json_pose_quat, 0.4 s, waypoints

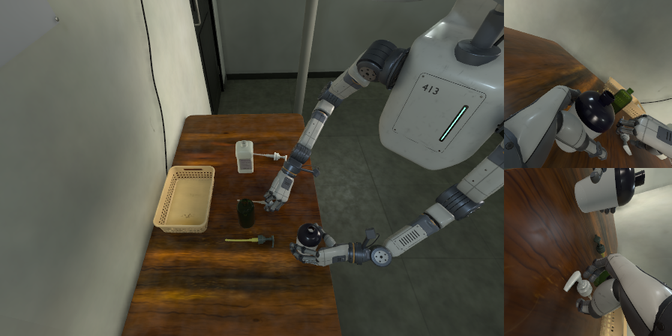R 359 -290 771, 37 -45 -81, 77 64 -1, 41, tips 15 18 124, 24 75 125, 6 74 126, -10 41 66, -21 39 60. L 392 -97 811, -6 -96 -26, -100 7 -3, 96, tips 15 10 124, 21 -102 125, 4 -103 125, -12 -104 122, -28 -103 103. Camera 747 59 1592, -43 -48 -76, -72 69 -3
{"right": {"position": [0.359, -0.290, 0.771], "rotation": [0.275, 0.403, 0.863, -0.131], "gripper": 0.041, "thumb": [0.015, 0.018, 0.124], "index": [0.024, 0.075, 0.125], "middle": [0.006, 0.074, 0.126], "ring": [-0.010, 0.041, 0.066], "little": [-0.021, 0.039, 0.060]}, "left": {"position": [0.392, -0.097, 0.811], "rotation": [0.437, 0.536, -0.585, 0.424], "gripper": 0.096, "thumb": [0.015, 0.010, 0.124], "index": [0.021, -0.102, 0.125], "middle": [0.004, -0.103, 0.125], "ring": [-0.012, -0.104, 0.122], "little": [-0.028, -0.103, 0.103]}}

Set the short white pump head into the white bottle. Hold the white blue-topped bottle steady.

{"right": {"gripper": 0.027, "thumb": [0.015, 0.025, 0.124], "index": [0.024, 0.067, 0.125], "middle": [0.006, 0.066, 0.125], "little": [-0.022, 0.039, 0.059]}, "left": {"gripper": 0.082, "thumb": [0.015, 0.002, 0.124], "index": [0.021, -0.094, 0.126], "middle": [0.004, -0.095, 0.125], "ring": [-0.012, -0.096, 0.122], "little": [-0.028, -0.098, 0.106]}}
